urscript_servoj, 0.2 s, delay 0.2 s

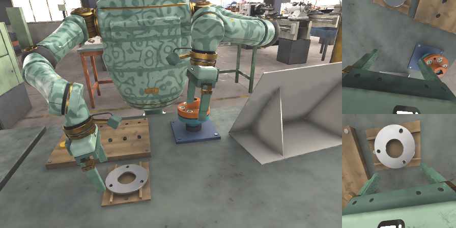R joints 77 22 -81 59 -125 94 90, 584 -149 36, -2 17 -98, 99 12 0, 110. L joints 83 31 -75 94 120 -112 11, 500 118 155, 1 -14 -99, -100 -7 0, 110. Torso joints 371. Base. Camera 1065 1 408, -90 8 -43, 11 99 -5
servoj([1.3493, 0.3815, -1.4053, 1.0242, -2.1807, 1.6394, 1.5730]) # right
rq_move(0) # right
servoj([1.4566, 0.5494, -1.3083, 1.6382, 2.1014, -1.9594, 0.1965]) # left
rq_move(0) # left
set_torso([0.371])
set_base([0.000, 0.000, 0.0000])

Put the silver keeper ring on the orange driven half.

servoj([1.3489, 0.3817, -1.4049, 1.0238, -2.1801, 1.6392, 1.5721]) # right
servoj([1.3690, 0.2757, -1.3114, 1.3217, 1.9055, -1.8397, 0.0931]) # left
